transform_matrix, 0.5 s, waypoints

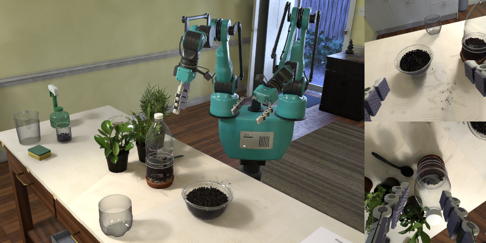R 622 -384 330, -2 -18 -98, 96 -29 3, 50. L 606 -133 292, 62 -62 -47, -71 -71 1, 112. Camera 1992 -286 833, -92 -6 -38, -7 100 1
right matrix: 0.294 0.955 -0.023 0.622 0.939 -0.293 -0.181 -0.384 -0.180 0.032 -0.983 0.330; gripper: 0.050
left matrix: 0.339 -0.706 0.622 0.606 -0.330 -0.708 -0.624 -0.133 0.881 0.006 -0.473 0.292; gripper: 0.112

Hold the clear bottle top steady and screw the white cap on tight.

right matrix: -0.744 0.668 0.008 0.614 0.619 0.693 -0.368 -0.337 -0.251 -0.269 -0.930 0.285; gripper: 0.076
left matrix: 0.413 -0.554 0.723 0.617 -0.277 -0.832 -0.480 -0.001 0.868 -0.002 -0.497 0.293
